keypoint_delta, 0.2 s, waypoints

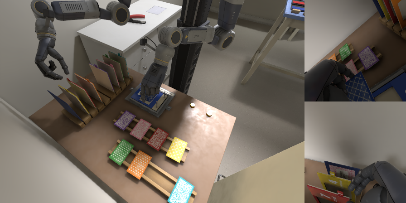R -355 393 438, 52 81 -29, -55 5 -84, 16, tips 15 31 124, 24 62 125, 7 63 125, -10 40 66, -22 39 59. L -4 475 413, 1 100 -1, 54 0 84, 57, tips 16 3 125, 15 -95 126, 6 -43 69, -10 -41 61, -22 -40 55. Base. Camera 571, 1 79 61, 100 -1 0

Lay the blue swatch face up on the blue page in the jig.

R500500500t500500500i500500500m500500500r500500500l500500500 L495523534493500490509500514t500496501i500504501m500500500r500500500l500500500 B500500500
